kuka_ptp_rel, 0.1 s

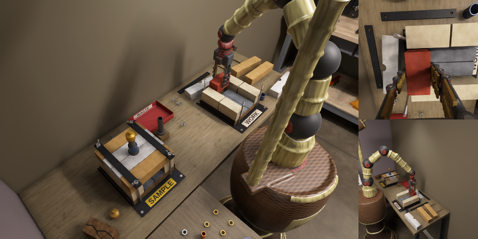R joints 1 11 33 95 0 40 -113, 563 -6 130, 0 -1 -100, -92 -39 0, 56. Torso joints 276. Base. Camera -327 612 981, 62 -26 -74, -39 -92 0

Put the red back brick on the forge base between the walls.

PTP_REL {A1 0.01, A2 0.45, A3 0.33, A4 -0.04, A5 -0.01, A6 -0.75, A7 0.00}
GRIP(44.2)
